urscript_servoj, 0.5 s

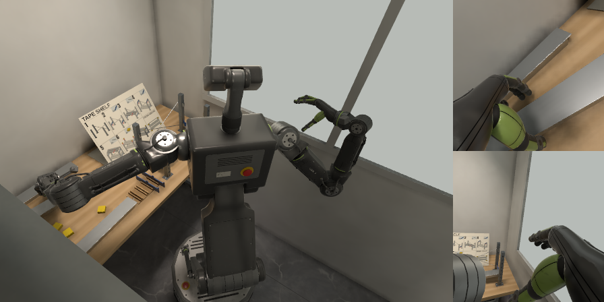R joints 155 139 -63 135 144 -95 27, 118 -317 1247, 41 65 -65, 81 7 58, 96, tips 15 -12 123, 21 106 124, 4 106 125, -13 107 122, -28 104 102. L joints 107 116 -135 80 80 -23 11, 212 715 819, -1 0 -100, -80 -61 1, 74, tips 15 -3 124, 24 -92 126, 6 -91 125, -10 -40 66, -21 -39 59. Torso joints 458. Base. Camera -661 221 1863, 69 -22 -69, -23 -97 8
servoj([2.7134, 2.4269, -1.1082, 2.3601, 2.5070, -1.6566, 0.4636]) # right
rq_move(0) # right
set_thumb([0.015, -0.012, 0.123]) # right
set_index([0.021, 0.106, 0.124]) # right
set_middle([0.004, 0.106, 0.125]) # right
set_ring([-0.013, 0.107, 0.122]) # right
set_little([-0.028, 0.104, 0.102]) # right
servoj([1.8594, 2.0243, -2.3605, 1.3920, 1.3978, -0.3965, 0.1833]) # left
rq_move(59) # left
set_thumb([0.015, -0.003, 0.124]) # left
set_index([0.024, -0.092, 0.126]) # left
set_middle([0.006, -0.091, 0.125]) # left
set_ring([-0.010, -0.040, 0.066]) # left
set_little([-0.021, -0.039, 0.059]) # left
set_torso([0.458])
set_base([0.000, 0.000, 0.0000])

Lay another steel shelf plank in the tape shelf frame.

servoj([1.8845, 2.0073, -2.4291, 1.3717, 1.3647, -0.3486, 0.2340]) # left
set_thumb([0.015, -0.003, 0.125]) # left
